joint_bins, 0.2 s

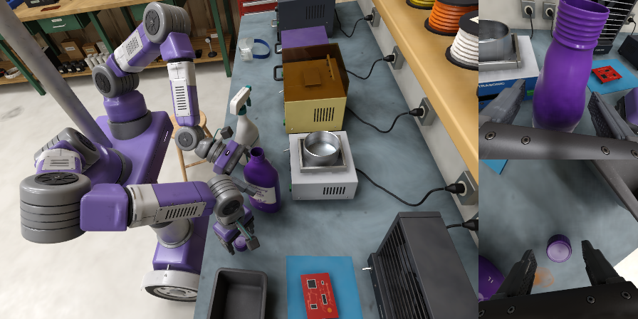R joints 47 47 43 104 113 -55 73, 451 -290 919, 0 0 -100, -64 -77 0, 68. L joints -22 58 16 116 27 -58 140, 513 -154 1022, 84 -35 -42, -38 -92 0, 94. Torso joints 293. Camera 590 -604 1635, -17 63 -75, 98 7 -16

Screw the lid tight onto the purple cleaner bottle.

127 133 123 127 123 132 130 184 131 138 127 121 118 124 132 255 128
